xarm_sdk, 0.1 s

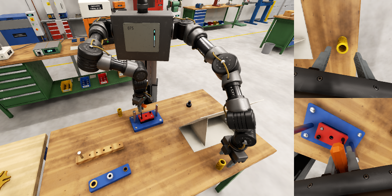R 371 12 1004, -1 0 -100, 92 -39 -1, 17. L 631 472 951, 0 -1 -100, 98 21 0, 55. Base. Camera 987 121 1624, -76 -8 -64, -10 100 -1
right.set_servo_cartesian([370.7, 12.3, 1003.7, -179.7, 0.1, 67.3])
right.set_gripper_position(133)
left.set_servo_cartesian([630.6, 472.0, 951.3, 180.0, 0.3, 102.2])
left.set_gripper_position(423)
base.move(0.0, 0.0, 0.0)

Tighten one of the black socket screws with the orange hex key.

right.set_servo_cartesian([371.6, 11.9, 1001.8, -180.2, 0.1, 37.0])
right.set_gripper_position(0)
left.set_servo_cartesian([631.0, 471.8, 951.0, 180.0, 0.3, 102.2])
